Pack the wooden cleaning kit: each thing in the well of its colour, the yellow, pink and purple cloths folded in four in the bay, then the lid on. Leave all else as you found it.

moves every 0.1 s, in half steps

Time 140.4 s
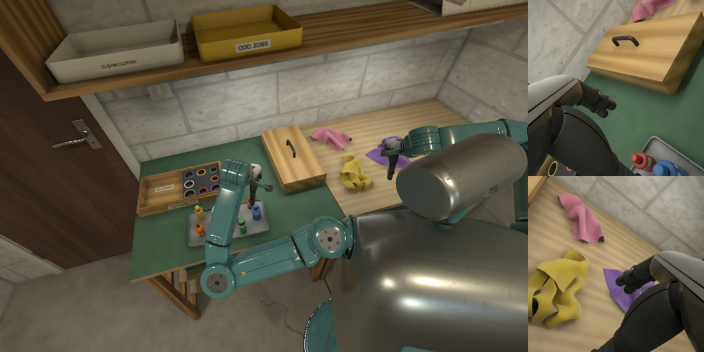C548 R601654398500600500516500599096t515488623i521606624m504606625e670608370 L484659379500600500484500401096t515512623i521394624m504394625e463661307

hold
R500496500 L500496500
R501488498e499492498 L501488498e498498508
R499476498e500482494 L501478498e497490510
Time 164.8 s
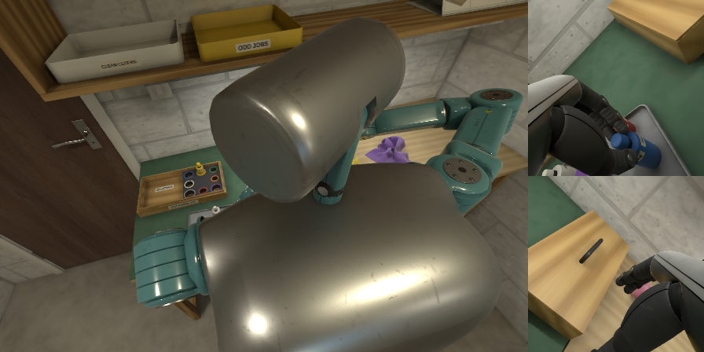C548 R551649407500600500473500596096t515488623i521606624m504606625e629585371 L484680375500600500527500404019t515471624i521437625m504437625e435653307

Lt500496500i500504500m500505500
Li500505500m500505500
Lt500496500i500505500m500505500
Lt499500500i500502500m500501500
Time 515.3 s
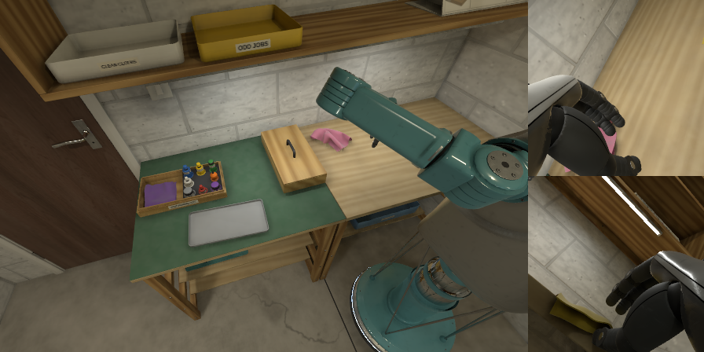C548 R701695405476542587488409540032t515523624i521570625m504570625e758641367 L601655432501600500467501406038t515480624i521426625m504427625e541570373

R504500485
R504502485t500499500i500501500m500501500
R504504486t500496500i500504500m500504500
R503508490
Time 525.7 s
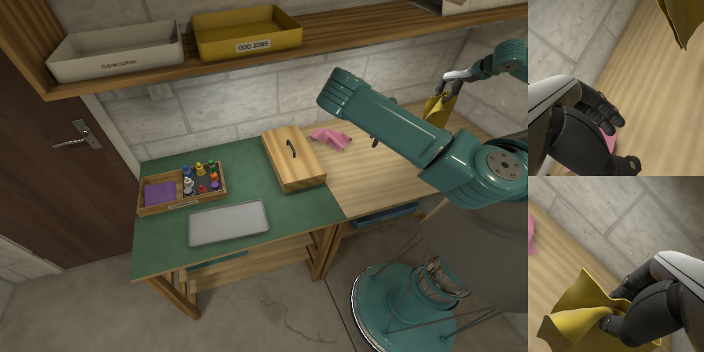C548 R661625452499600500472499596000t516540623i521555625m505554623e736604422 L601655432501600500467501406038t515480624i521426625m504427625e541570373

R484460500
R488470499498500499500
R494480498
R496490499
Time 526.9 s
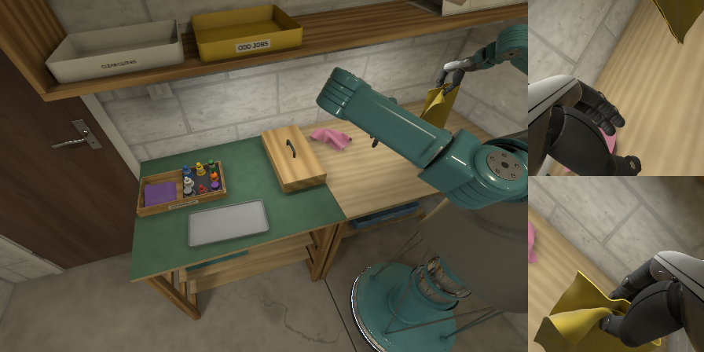C548 R658618452499600500472500596000t516540623i521555625m505554623e731601425 L601655432501600500467501406038t515480624i521426625m504427625e541570373

hold
hold
hold
hold
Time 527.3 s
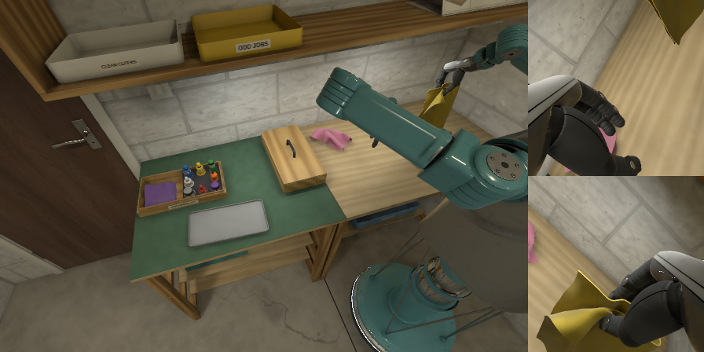C548 R658618452499600500472500596000t516540623i521555625m505554623e731601425 L601655432501600500467501406038t515480624i521426625m504427625e541570373

hold
hold
hold
B500501500
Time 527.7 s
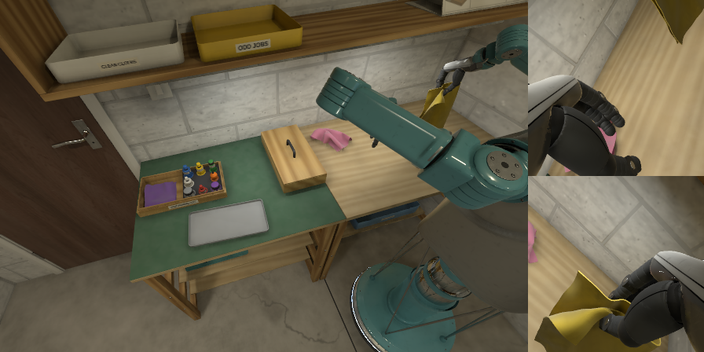C548 R658618452499600500472500596000t516540623i521555625m505554623e731601425 L601655432501600500467501406038t515480624i521426625m504427625e541570373

B500504500
B500508500
B500513500
B500518500
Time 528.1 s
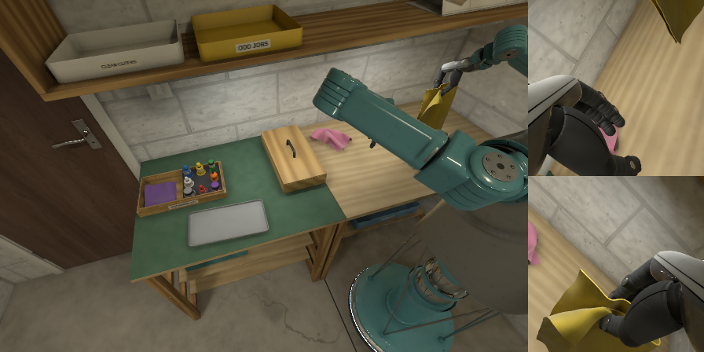C548 R655618451499600500472500596000t516540623i521555625m505554623e728601424 L598655431500600500467501406038t515480624i521426625m504427625e538570372

B500522500
B500526501
B500530501
B501534500
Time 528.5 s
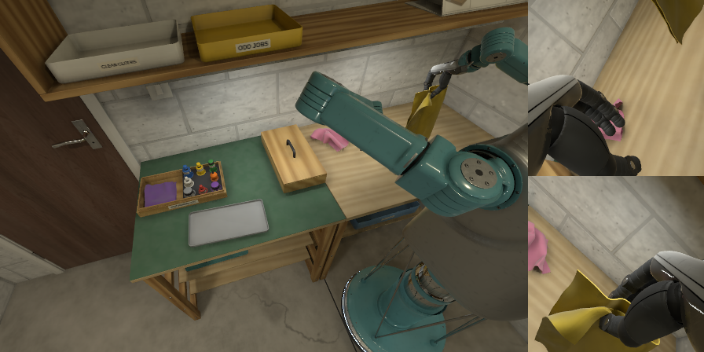C548 R643618448499600500472500596000t516540623i521555625m505554623e717601421 L587655428500600500467501406038t515480624i521426625m504427625e527570369

B501537500
B500541500
B500545501
B500548501
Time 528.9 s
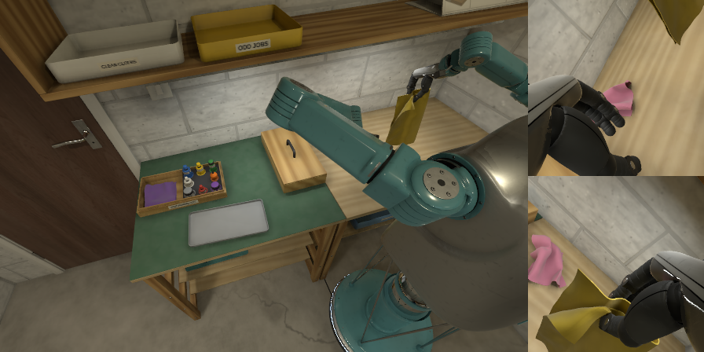C548 R626618443499600500472500596000t516540623i521555625m505554623e699601416 L569655423500600500467501406038t515480624i521426625m504427625e509570364

B501551501
B501555500
B500558500
B500560501
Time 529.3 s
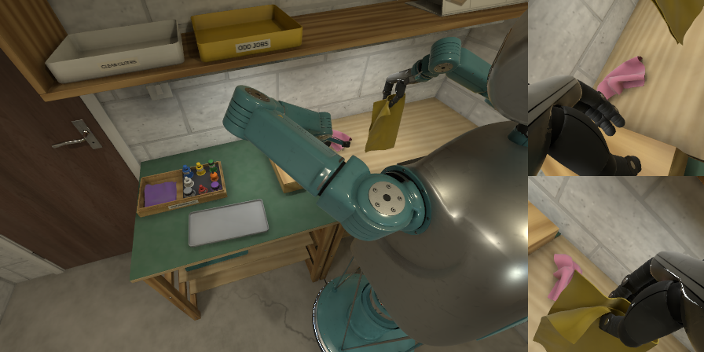C548 R602618437499600500472500596000t516540623i521555625m505554623e675601410 L545655417501600500467500406038t515480624i521426625m504427625e485570357

B501562501
B501564501
B500566501
B500568501
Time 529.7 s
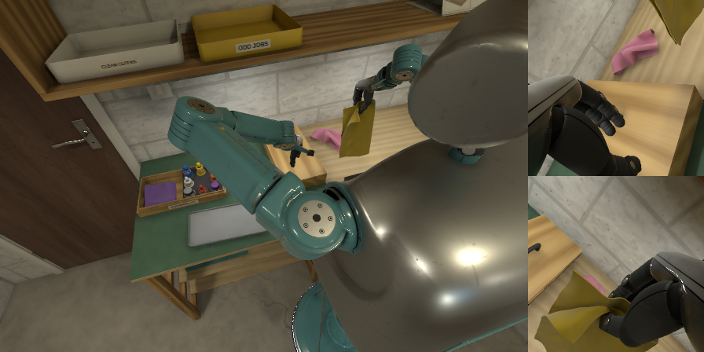C548 R574618429499600500472500596000t516540623i521555625m505554623e647601402 L517656409501600500468500405038t515480624i521426625m504427625e457570349

B501570500
B501571500
R499500502 B500572501
B500573501
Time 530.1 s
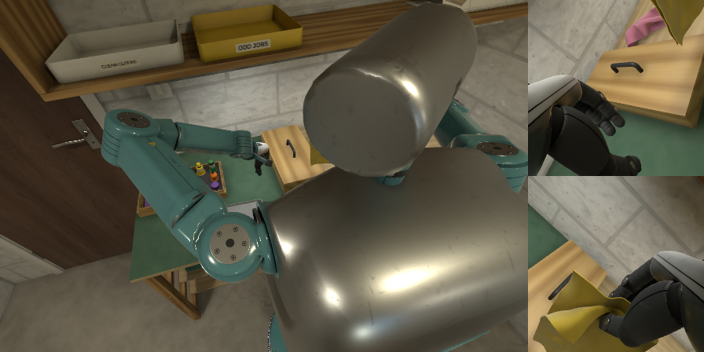C548 R543618420499600500472500596000t516540623i521555625m505554623e616601393 L486656400501600500468500405038t515480624i521426625m504427625e427570340

B501573501
B501573501
B501573501
B500572501
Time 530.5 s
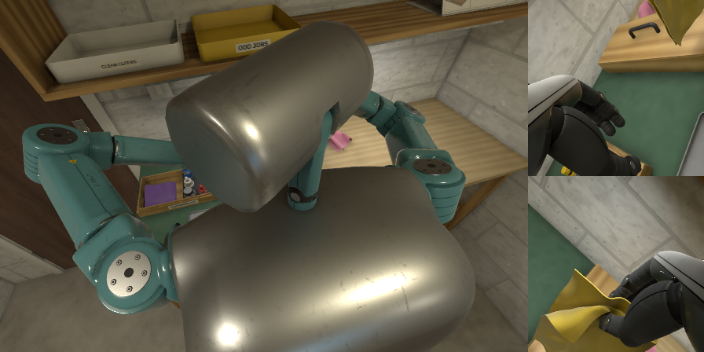C548 R511618411499600500471500596000t516540623i521555625m505554623e584601385 L454655391501600500468501405038t515480624i521426625m504427625e395570331

B500572501
B501571501
B501570500
B500568500
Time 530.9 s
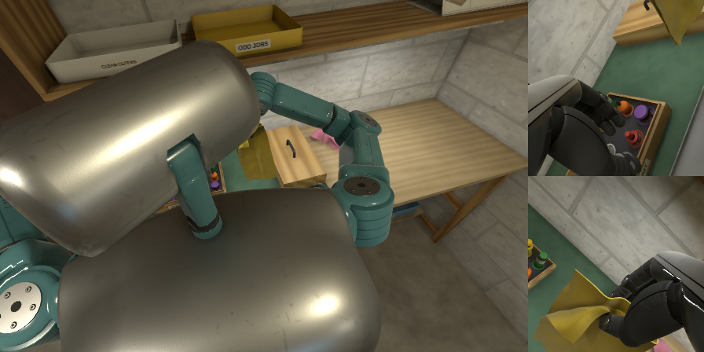C548 R479618402499600500471500596000t516540623i521555625m505554623e553601376 L423655382501600500468501405038t515480624i521426625m504427625e364570322

B500567501
B501565501
B501563501
B500560501
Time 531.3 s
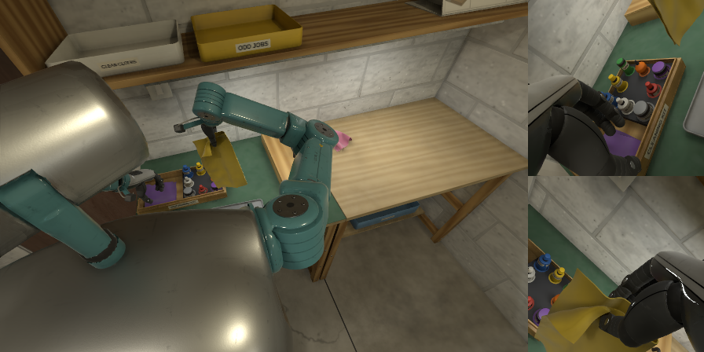C548 R451618394500600500471500596000t516540623i521555625m505554623e525601368 L394655373501600500468501405038t515480624i521426625m504427625e335570313

B500557501
B500555500
B501552500
B501549501
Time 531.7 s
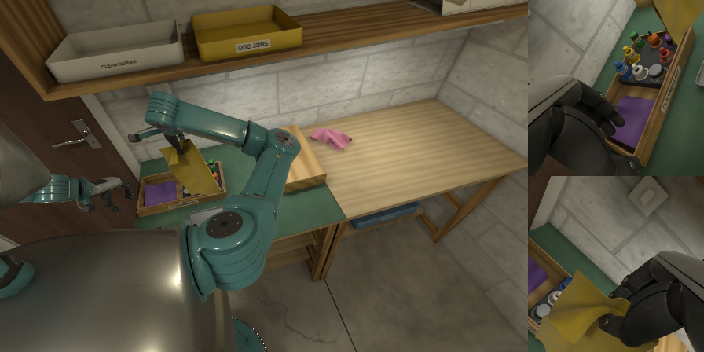C548 R427618387500600500471500596000t516540623i521555625m505554623e501601361 L371655366501600500469501405038t515480624i521426625m504427625e312570306

B500545501
B500542500
B500538500
B500534501
